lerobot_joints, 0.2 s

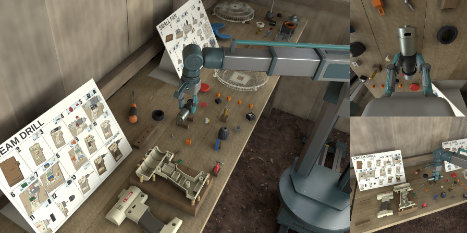R joints 60 92 146 146 0 -92 -60, 427 -651 74, 0 0 -100, 0 -100 0, 37. Torso joints 607. Base. Camera 1345 -275 920, -67 -31 -67, -46 89 5
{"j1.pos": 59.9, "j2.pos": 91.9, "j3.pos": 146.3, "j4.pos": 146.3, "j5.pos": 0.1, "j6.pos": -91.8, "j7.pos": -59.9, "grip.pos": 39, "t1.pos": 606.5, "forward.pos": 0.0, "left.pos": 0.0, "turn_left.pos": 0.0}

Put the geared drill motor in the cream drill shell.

{"j1.pos": 56.5, "j2.pos": 94.1, "j3.pos": 159.2, "j4.pos": 159.1, "j5.pos": 0.1, "j6.pos": -94.0, "j7.pos": -56.5, "grip.pos": 0, "t1.pos": 606.6, "forward.pos": 0.2, "left.pos": 0.0, "turn_left.pos": 0.0}
